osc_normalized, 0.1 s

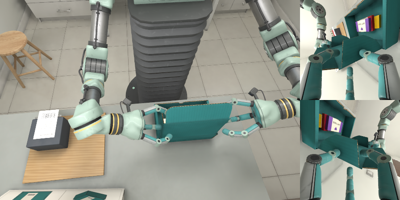R 541 -71 181, -3 89 -45, 25 44 86, 58, tips 0 -37 147, 32 19 147, -32 18 147. L 542 130 182, -2 -89 -46, -25 45 -86, 57, tips 0 36 147, 32 -19 146, -32 -19 147. Base. Camera 708 -139 697, -46 5 -89, 10 100 1

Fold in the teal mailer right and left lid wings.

[-0.043, 0.004, -0.016, -0.014, -0.102, 0.047, 0.18, 0.000, 0.000, 0.000, 0.000, 0.000, 0.000, 0.000, 0.000, 0.000, -0.042, 0.000, -0.013, 0.017, -0.106, -0.032, 0.19, 0.000, 0.000, 0.000, 0.000, 0.000, 0.000, 0.000, 0.000, 0.000, 0.000, 0.000, 0.000]
